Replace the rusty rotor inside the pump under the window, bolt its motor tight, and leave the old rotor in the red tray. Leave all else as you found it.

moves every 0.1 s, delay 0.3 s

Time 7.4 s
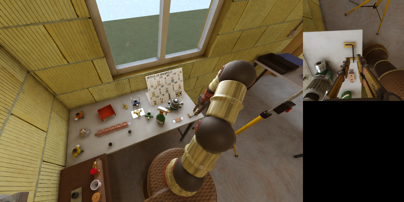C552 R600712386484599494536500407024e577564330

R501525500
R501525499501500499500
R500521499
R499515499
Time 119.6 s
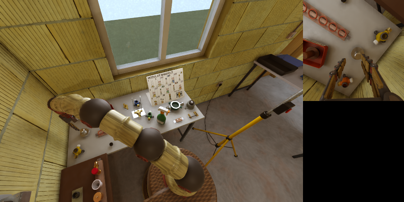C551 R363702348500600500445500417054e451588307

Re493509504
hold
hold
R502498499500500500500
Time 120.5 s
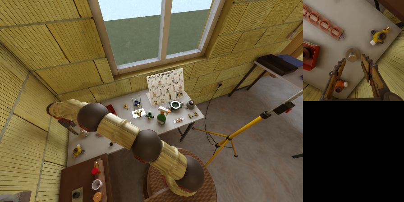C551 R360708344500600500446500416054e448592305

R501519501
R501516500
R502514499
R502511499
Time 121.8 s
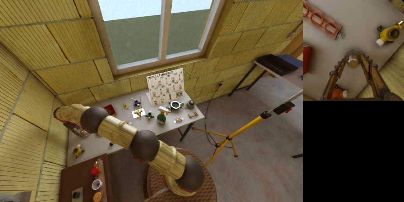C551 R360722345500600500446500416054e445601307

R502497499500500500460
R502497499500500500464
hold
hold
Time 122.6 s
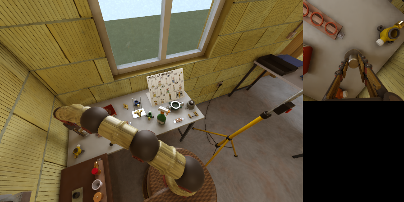C551 R360722345500600500446500416032e445601307

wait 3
R501488499
R501478499
R501463499
R504454499
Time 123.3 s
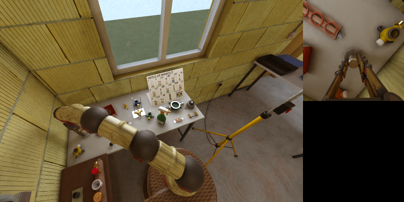C551 R360722345500600500446500416032e445601307

R507445500
R513443501500501500500
R523445503500503500500
R532449504500504500500
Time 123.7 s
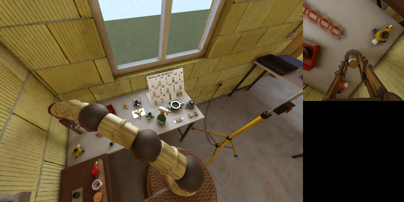C551 R360707345500600500446500416032e448594305

R540455505499504500500
R544459505499504499500
R547462506500505499500
R547462505500505499500
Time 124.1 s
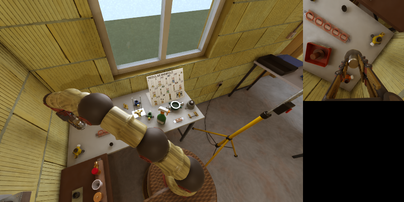C551 R370687347499600500442500418032e457577304

R548462506500505499500
R548463506499505499500
R550466508499506499500
R551469509500506499500
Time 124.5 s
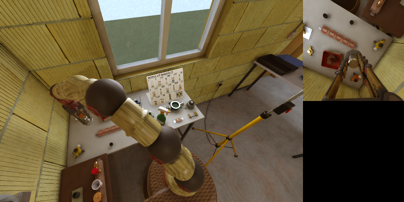C551 R387672349499600500437500422032e471560302

R553473510500506499500
R555476511500505499500
R556480513500506499500
R556484515500506499500
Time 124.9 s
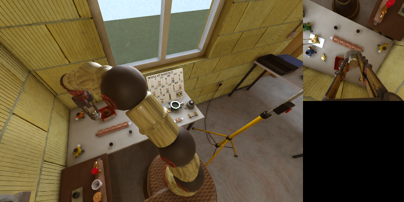C551 R407659352499600500431499428032e486547299

R557489516500506499500
R557492517500506499500
R557495518500507499500
R557496519500507499500
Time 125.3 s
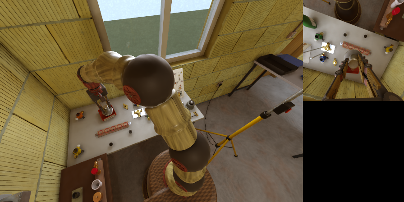C551 R428652358499600500425499433032e500539296

R558496519500506499500
R558496518500506499500
R558496518500506499500
R557497518500507499500
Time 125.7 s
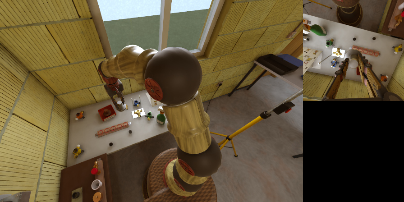C551 R450651365499600500420499441032e512535294

R557497519501507499500
R557497519501506499500
R557497519501506499500
R558499519500507499500
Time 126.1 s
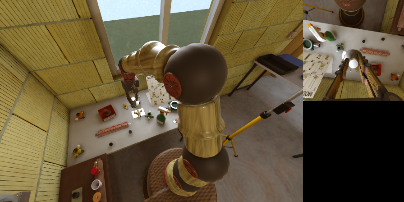C551 R473650372499600499415499448032e521532292

R557503520500507499500
R556507521500506499500
R555512522500506499500
R554515522501506499500
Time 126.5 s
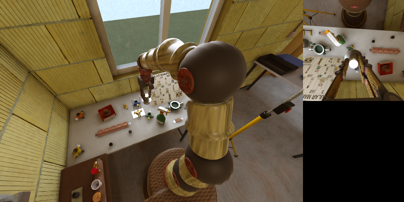C551 R495650379499600499410499456032e528531292

R552520522501506499500
R549524523501506499500
R547528523500505499500
R545530523500505499500
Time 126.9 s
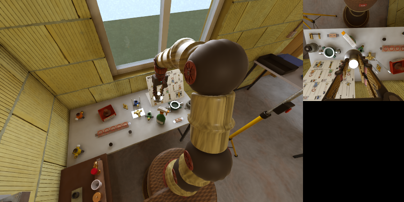C552 R518657389499600500406499465032e533534299

R544532523500505499500
R543532523501505499500
R543533522501505499500
R541533522501505499500
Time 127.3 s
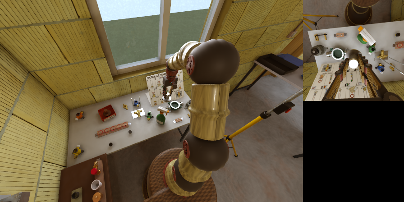C552 R534668397499600499404499471032e537538309

R536536519501505499500
R530538516501504499500
R520540510
R512538506501501499500
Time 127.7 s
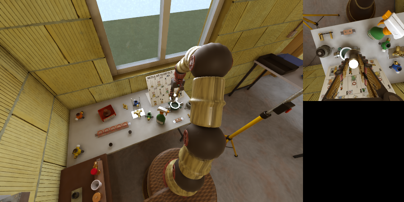C552 R551682406499600499402499478032e543546322

R505532502
R501522501
R500511499
R500504498
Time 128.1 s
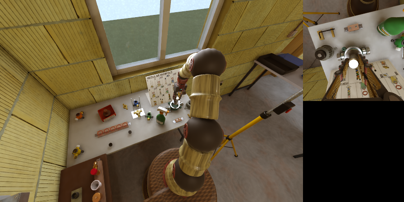C552 R558698409500600499402500481032e548555332

R500500498
hold
hold
hold
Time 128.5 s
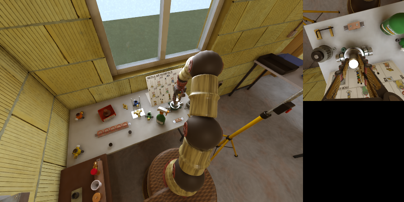C552 R559703410500600500402500481032e549559335

hold
hold
R499498499
R498498498
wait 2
R499497499
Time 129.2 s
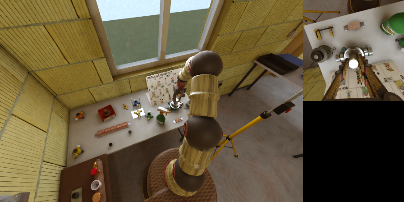C552 R558703410500600500402500481032e549559336

hold
R499500500
R498505501
R498509502501500500500
R498509502
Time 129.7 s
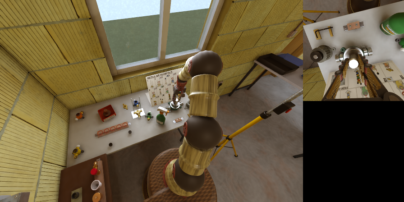C552 R558703410500600500402500481032e549559336

R499508501
R500508499
R500507498
R500505499
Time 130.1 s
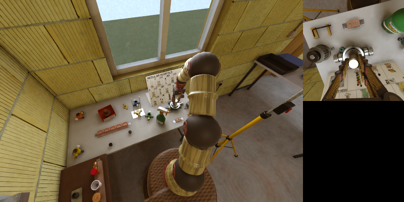C552 R558708411500600500402500481032e549561338

R499502499
R499502499
R499501498
hold
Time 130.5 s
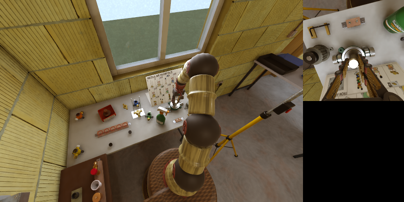C552 R558711411500600501402500481032e549563340

hold
hold
R499499499500500500522
hold
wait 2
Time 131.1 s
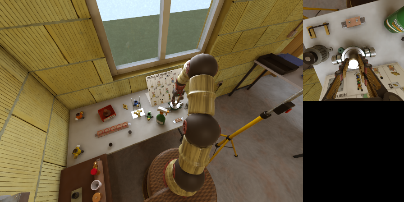C552 R558712411500600501402500481032e549564340

hold
R500498498
hold
hold
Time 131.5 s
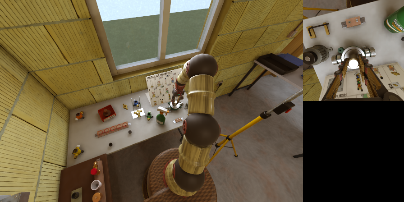C552 R557713411500600500402500481037e549564341

hold
hold
R499491499500500500540
R500482499500500500540
R502471499500498500540
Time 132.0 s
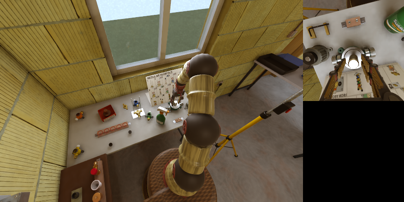C552 R558712411500600500402500481054e549564340

R506467499500495500540
R515474501500490500540
R524487502500485500540
R528497502500482500540
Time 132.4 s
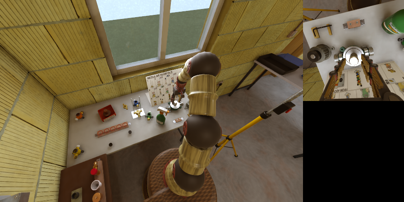C552 R558705411500600500402500479054e549561337

R529499503500481499535
R528498503500481499500
R528498502500481499500
R527498502500481499500
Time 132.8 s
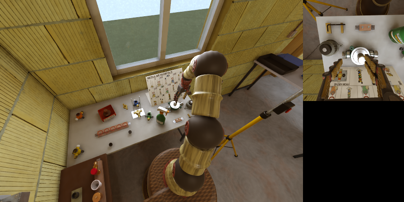C552 R568701412499600500409500459082e553559335

R528498502500481499500
R528498503500481500500
R528499502500481500500
R528499502500481499500
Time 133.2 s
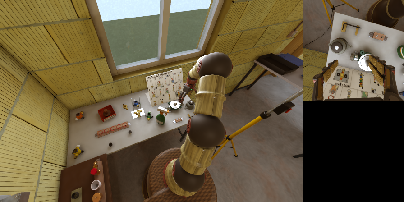C552 R580700414500600500426500433104e559561337

R527498502500481499500
R525504502500483499500
R522510501500485500500
R514515501500491500500
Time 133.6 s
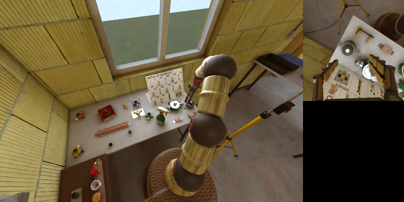C552 R592701415500600500446499416104e565564338

R506515500
R499510499501500499500
R498502498501500499500
hold
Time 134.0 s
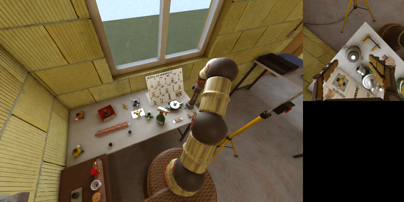C552 R598706416499600499459499409104e569568340

hold
R500506499
R499514499500501500500
R498520499
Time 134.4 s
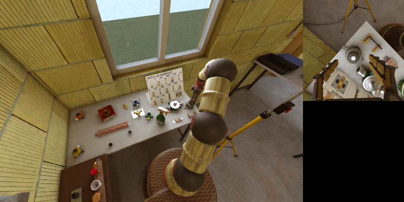C552 R598707416500600500459500409104e569569341

R499520499
R499521498
R499520498
R499518499
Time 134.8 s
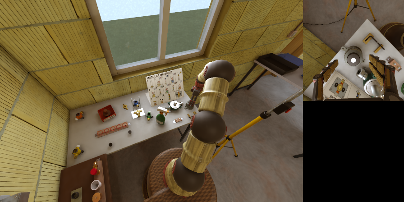C552 R598714416500600499458499409104e570572343

R500515499
R500508499
hold
hold
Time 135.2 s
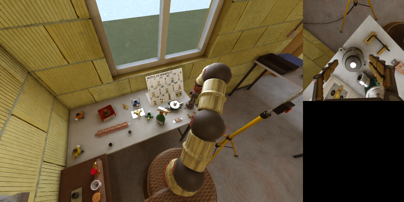C552 R598723416500600499458499409104e571578346

hold
R499498499500501500460
R500499499500501500460
R500499499500500500460
hold
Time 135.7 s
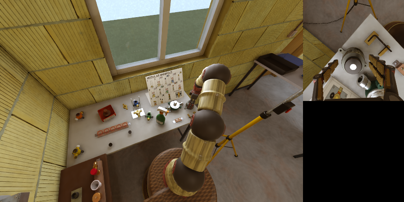C552 R598724416500600500458499409104e571579347

hold
R499497499501500500460
R499497499501500500460
R499498498500500500460
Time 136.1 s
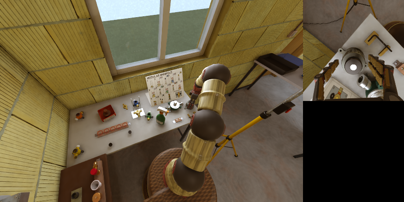C552 R598724416500600499458499409098e571579347

R500498498500500500460
R500498498500500500490
R500498498500500500490
R500498499500500499490
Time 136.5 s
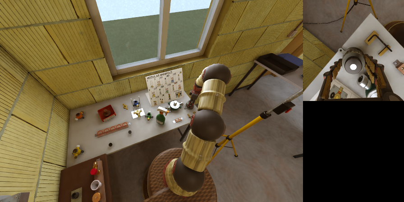C552 R598724416500600500458500409074e571579347

hold
hold
R499499499500500500500
hold
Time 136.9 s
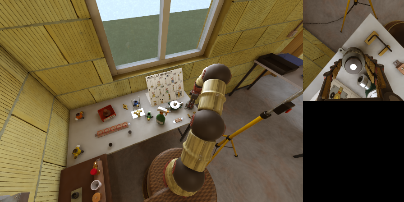C552 R598724416500600500458500409074e571579346

hold
R499491499
R499482498
R500467499
R500454499
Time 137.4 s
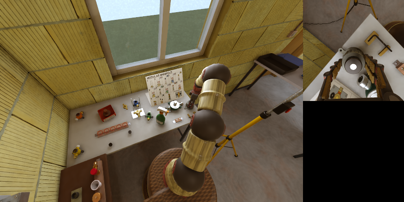C552 R598724416500600500458500409074e571579347

R500446499
R499446499500501500500
R494449499500504500500
R487457498500508500500
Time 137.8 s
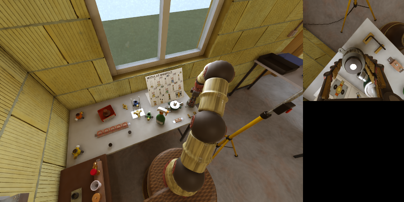C552 R597713415500600500458500409074e570573342

R479468497500513500500
R474479496500517500500
R471489495500519500500
R471493496500519500500
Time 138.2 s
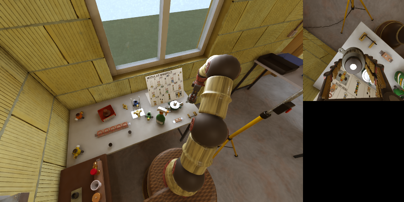C552 R594695415500600500451500413074e566563336

R472494496500518501500
R472496495500518501500
R472496495501519500500
R471495494501519500500
